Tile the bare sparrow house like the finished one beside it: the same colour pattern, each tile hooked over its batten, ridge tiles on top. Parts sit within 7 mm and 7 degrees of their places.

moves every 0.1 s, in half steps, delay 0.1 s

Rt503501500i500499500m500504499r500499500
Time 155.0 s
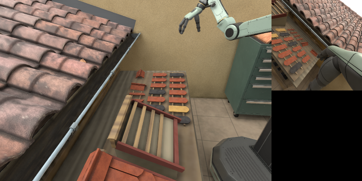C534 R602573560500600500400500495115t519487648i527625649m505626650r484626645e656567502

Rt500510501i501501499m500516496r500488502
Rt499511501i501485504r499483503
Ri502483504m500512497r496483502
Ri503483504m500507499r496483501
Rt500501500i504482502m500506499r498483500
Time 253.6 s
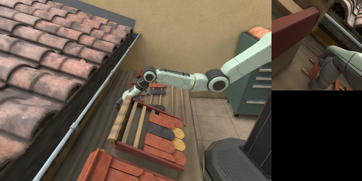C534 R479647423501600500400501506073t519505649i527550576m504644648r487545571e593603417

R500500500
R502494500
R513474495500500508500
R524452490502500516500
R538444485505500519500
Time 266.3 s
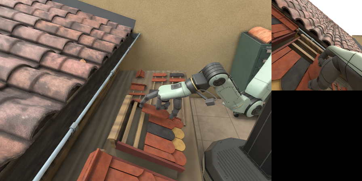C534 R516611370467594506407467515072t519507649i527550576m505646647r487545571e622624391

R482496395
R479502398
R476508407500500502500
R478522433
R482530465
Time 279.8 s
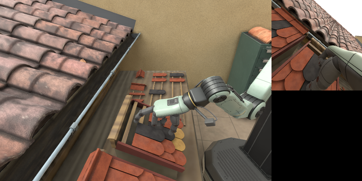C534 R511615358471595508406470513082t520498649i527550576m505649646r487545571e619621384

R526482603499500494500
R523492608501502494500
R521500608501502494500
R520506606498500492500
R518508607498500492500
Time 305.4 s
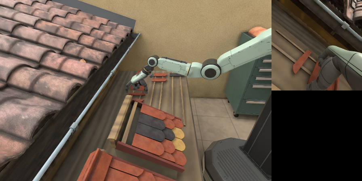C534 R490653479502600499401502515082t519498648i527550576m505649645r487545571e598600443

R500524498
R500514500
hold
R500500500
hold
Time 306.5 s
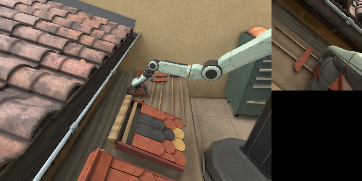C534 R490658478501600500401501516074t520505648i527550576m505645647r487545571e599601443

Rt499505501
Rt499503501
Rt498504501
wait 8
R500496500
R500488500
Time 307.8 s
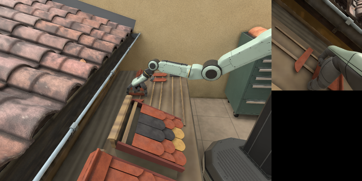C534 R490658478501600500401501516073t519505649i527550576m506645647r487545571e599601443

R500476500
R500466500
R500456500
R500454500
R500470500
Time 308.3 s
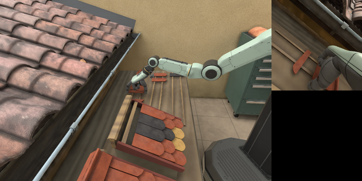C534 R490650479500600500401500516073t518505649i527550576m506644647r487545571e598601443

hold
hold
hold
R504472489501500504500
R509444475502500508500
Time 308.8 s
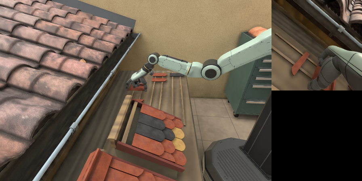C534 R490645478499600500401500516073t518505649i527550576m506644647r487545571e599602442

R512432456503500512500
R517432441504500516500
R518436426504498516500
R518440418504500516500
R517442412503500514500
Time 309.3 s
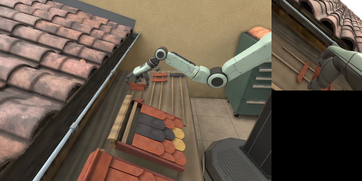C534 R493629464487599503402486515073t518505649i527550576m506644647r487545571e604610435

R518446408501498512500
R515450404501500512500
R515456404502500510500
R514458402502498508500
R514462400501498506500
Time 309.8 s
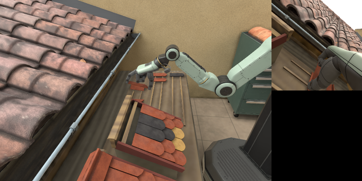C534 R497614436474596506405474515073t518505649i527550576m506644647r487545571e610618420

R512464401501500506500
R512468401499500506500
R512472399499500506500
R511472397501500504500
R509476397501500504500
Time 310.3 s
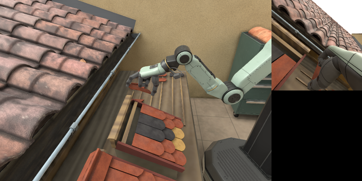C534 R500605408469595507406468515073t518505649i527550576m506644647r487545571e610619407

R507478398
R507482398500498502500
R507484396500498502500
R507488396500500502500
R505492396500500502500
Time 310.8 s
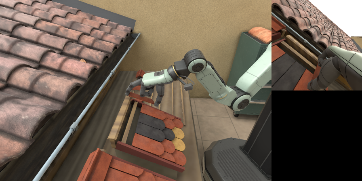C534 R501600380467594508407466515073t518505649i527550576m506644648r487545571e609616392

R504496394
R502498395499498502500
R500504395
R500510395500500502500
R497518398500500502500
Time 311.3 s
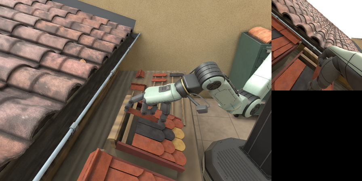C534 R501600353465593508408465514073t518505649i527550576m506644648r487545571e609613381

R492528403
R488538431
R485544462
R489530486499498502500
R495510497
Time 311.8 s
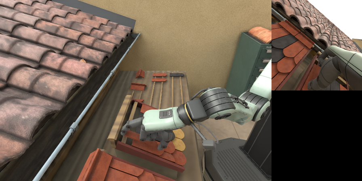C534 R498610335465593508408464514073t518505649i527550576m506644648r487545571e610609371

hold
hold
R498506499502496500500
R495514497505494497500
R493518497505494497500
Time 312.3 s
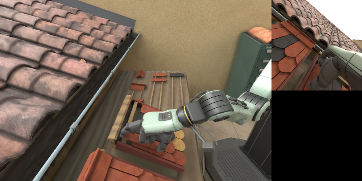C534 R498611334464593508408464512073t518505649i527550576m506644648r487545571e610610371

R492516500
R496510501
hold
hold
hold
R500500500t503496500m500504498
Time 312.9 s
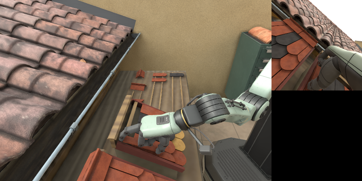C534 R496614334465593509407465509073t518505649i527550576m506644648r487545571e610610372

Rt504496500m500505498
hold
Rt501497500m500503499
Rt499498500m500501500
Rt498498499m500499500
Rm500499500
hold
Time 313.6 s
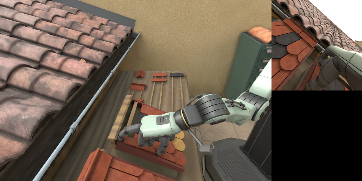C534 R496614334465593509407464509081t521499649i527550576m506650646r487545571e610610372

hold
hold
R502498500501500506500
R504496499503500512500
R506496499504500516500
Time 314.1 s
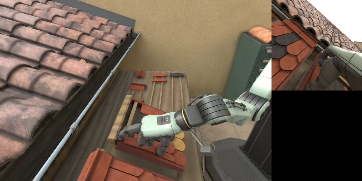C534 R496614334462592510408462509082t520499649i527550576m506649646r487545571e611610372

R506494499504500516500
R504494499501500514500
R502496500501500512500
R500496500503500512500
R498494500503500512500
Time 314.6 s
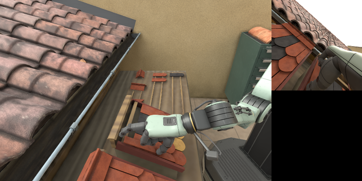C534 R497612334451586512414450508082t520499649i527550576m506649646r487545571e616614373

R496492499503500512500
R494492501503500512500t499500500
R494494501503500512500
R494494501502500510500
R496494499500500510500t499501501
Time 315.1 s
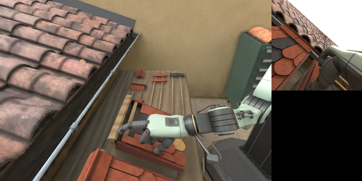C534 R495610334442580514420441506082t519498648i527550576m506649646r487545571e618616373

R496494499500500510500t500501501
R498498500502500508500
R498500500t501502500
Rt501502499
Rt502501499
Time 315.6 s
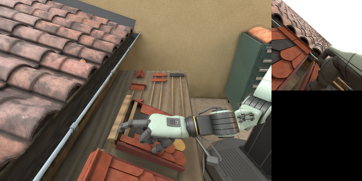C534 R495608334437576515423436506082t519498649i527550576m506649646r487545571e619617374

Rt502501499
hold
R508492506500500498500t501500500
R524478517499500496500t499499501
R535476543499500494500
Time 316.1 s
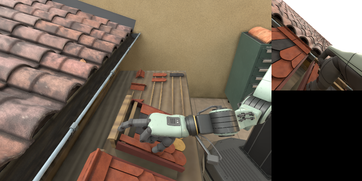C534 R496607335438577515423437506081t521499648i527550576m506649646r487545571e619617374

R536486576498502490500
R533498599497502486500
R529506606496502482500
R523510610496502482500
R521512610496502482500
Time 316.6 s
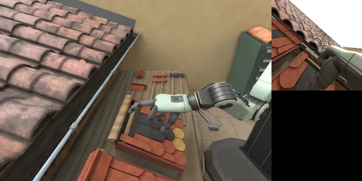C534 R506606357447584513416446508082t520498649i527550576m506649646r487545571e623623384

R521516610495502481500
R521516608495502481500
R519516609498502482500
R519516609498502482500
R519518609496502482500
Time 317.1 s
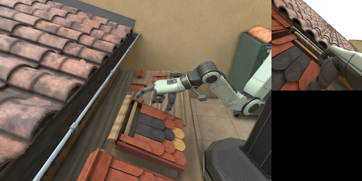C534 R512610387462592509409461511082t520498649i527550576m506649646r487545571e625627397

R518520607496502482500
R517520607496502484500
R517520607499502486500
R518520607499502486500
R517522607497502486500
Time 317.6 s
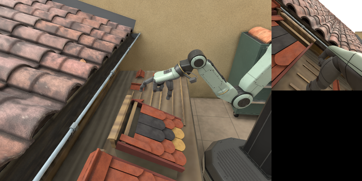C534 R519616417476597506404475513082t520499649i527550576m506649646r487545571e624627410

R517522609497502488500
R517522609497502488500
R517524607499502488500
R517524607500502490500
R517524607498500490500
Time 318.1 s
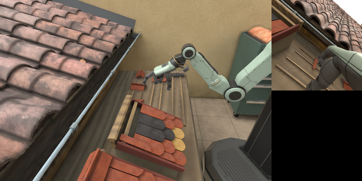C534 R524623446487599504402487515082t520499649i527550576m506649646r487545571e624626423

R517524607498500492500
R517526607500502492500
R516526605501502494500
R516526605499502494500
R516528605499500494500
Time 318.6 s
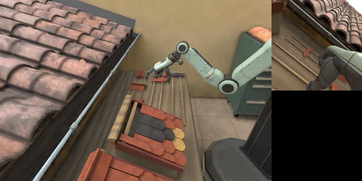C534 R530630475494600502401494516082t520499649i527550576m506649646r487545571e624623436

R517528607501500496500
R516530605501502496500
R518532603499502496500
R516532603500500498500
R516536603501500498500
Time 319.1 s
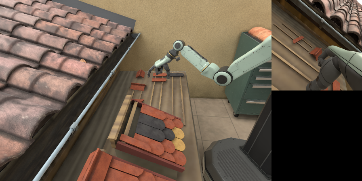C534 R535638504499600500401499516082t520499649i527550576m506649646r487545571e624618450

R515542599501502498500
R513546583501502498500
R509550555
R502540528
R500520508
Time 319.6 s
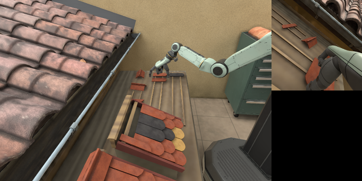C534 R539651526501600499401501516082t520499649i527550576m506649646r487545571e624610462

hold
hold
hold
hold
R502512500500500498500
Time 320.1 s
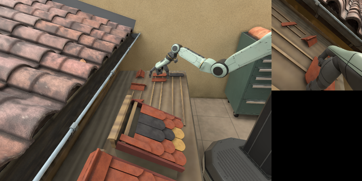C534 R539652526501600500401501517082t520499649i527550576m506649646r487545571e624610462

R504524499500498498500
R502528500
R500524500
R500514500
hold
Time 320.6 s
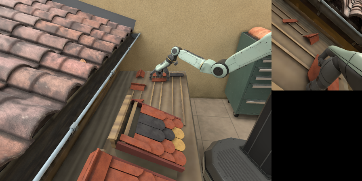C534 R539658526502600500401502516082t520499649i527550576m506649646r487545571e624611462

hold
Rt499505500m499495502
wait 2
Rt500505500m500496502
Rm500496501
Rt499506500m501495502
Rt499506500
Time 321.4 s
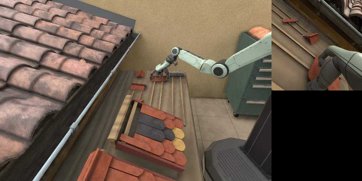C534 R539658526502600500401502516074t519504649i527550576m505644647r487545571e625611462

Rt498507500
Rt499508500
Rt499509500
Rt500510500m500495502
hold
hold
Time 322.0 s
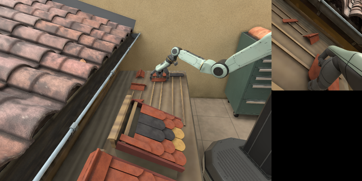C534 R539658526502600500401502516073t518506649i527550576m505645647r487545571e625611462

R500494500
R500486500
R500474500
R500466498
R500458498
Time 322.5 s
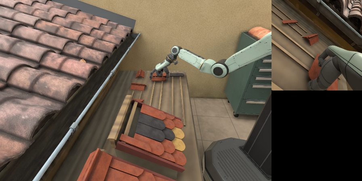C534 R539655526502600500401502516072t519507649i527550576m505646647r487545571e624611462

R500454500
R500470500
hold
hold
R502516501496500499500
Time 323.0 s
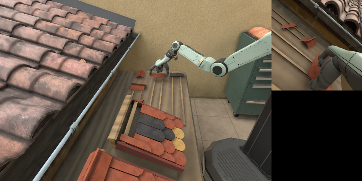C534 R539647526502600500401502516072t519507649i527550576m505646647r487545571e623609463

R506532501491502498500
R506538501492502500500
R502532500494502501500
R502526500
R502518500
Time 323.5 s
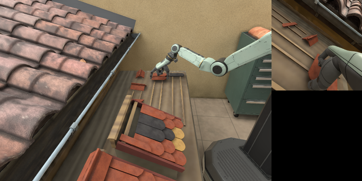C534 R540654526502600494401503517072t519507649i527550576m505646647r487545571e624609464

R502510500
hold
R500500500
hold
Rt502495500m500503499
R500498500t503494500
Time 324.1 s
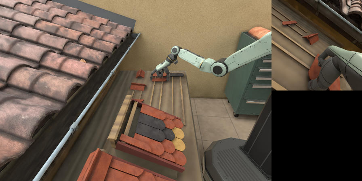C534 R540657526502600494402503517072t519507649i527550576m505646647r487545571e624609464

Rm500504498
Rt501495500m500502499
Rt499497500m500500499
Rm500499500
Rt498499500
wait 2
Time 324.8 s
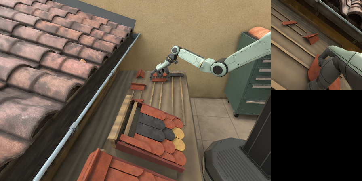C534 R540657526502600494402503517082t520498649i527550576m505649645r487545571e624609464

hold
R500488500
R500476500
R500470500
R500474500
R500482500
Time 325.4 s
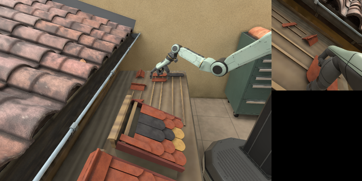C534 R540653526502600494402503517082t519498649i527550576m505649645r487545571e624609464

hold
hold
hold
R498514499506500499500
R495530497510500500500
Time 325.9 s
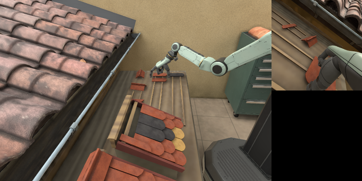C534 R540651526502600495402503517082t519498649i527550576m505649645r487545571e624609465

R497536495508500500500
R499530496
R500520498
hold
hold
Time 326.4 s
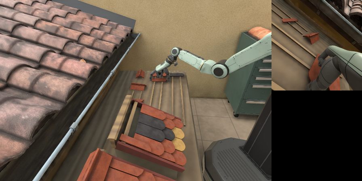C534 R539659526503600499402503517082t519498649i527550576m505649645r487545571e625611462

hold
Rt500506500m500495502
hold
Rt500506500
Rt500506500m500495502
Rt500508500
Rt500509500
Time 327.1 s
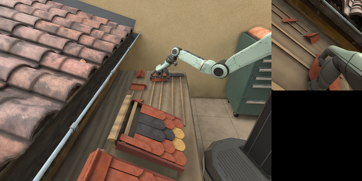C534 R539658526503600499402503517074t520504649i527550576m505644647r487545571e625611461

Rt499510500
Rt499510500
Rt498509500
Rt498508500
hold
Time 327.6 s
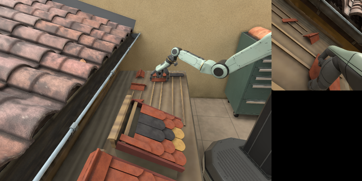C534 R539658526503600499402503517072t519507649i527550576m505646647r487545571e625611461

hold
R500492500
R500486500
R500474500
R500466500
R500456500
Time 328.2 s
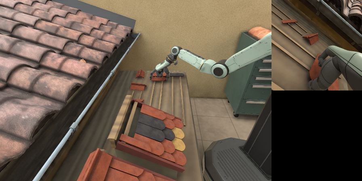C534 R539654526503600499402503517072t518507648i527550576m505646647r487545571e624611462

R500456500
R500472500
R500490498
hold
hold
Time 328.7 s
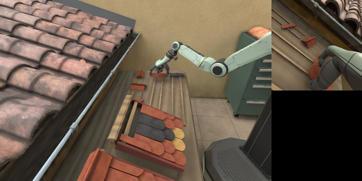C534 R539647526503600499402503517072t518507648i527550576m505646647r487545571e623610463

R498476484500500502500
R496452464501500504500
R491446436501500506500
R488452412501500506500
R485458399502500508500
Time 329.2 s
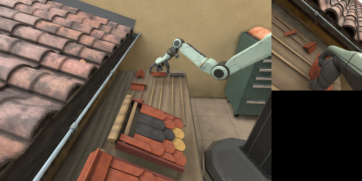C534 R538638516499600500402499517072t518507648i527550576m505646647r487545571e624613459

R484464397502500510500
R484468397500500510500
R484470395500498508500
R484472395502498508500
R484472395502500510500
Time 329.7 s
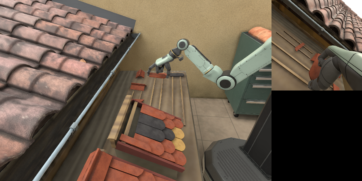C534 R532629487490599503402490517072t518507648i527550576m505646647r487545571e626621444

R484472395500500510500
R484474395500498508500
R484474395500498508500
R484476395502500508500
R482476393502500508500
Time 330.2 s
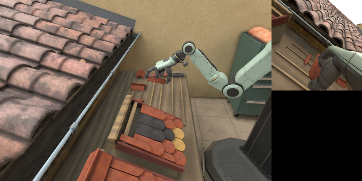C534 R527620456481598505403480517072t518507648i527550576m505646647r487545571e627627427

R482476393500498508500
R484476395499498506500
R484478395501500506500
R482478395501500506500
R482478393499498506500
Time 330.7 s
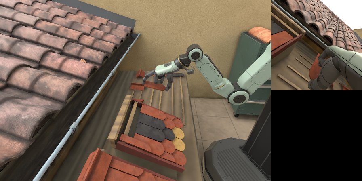C534 R521615430476597507405475516072t518507648i527550576m505646647r487545571e626628418

R482480393499498506500
R482480393501500506500
R482482393501500504500
R482482393501498504500
R480482394501498504500
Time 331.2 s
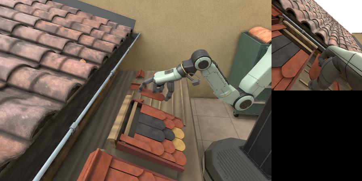C534 R515610400471595508406470516072t518507648i527550576m505646647r487545571e621626405

R480484396499500504500
R480484394499500504500
R479486392
R478488394500498502500
R478492394501498504500
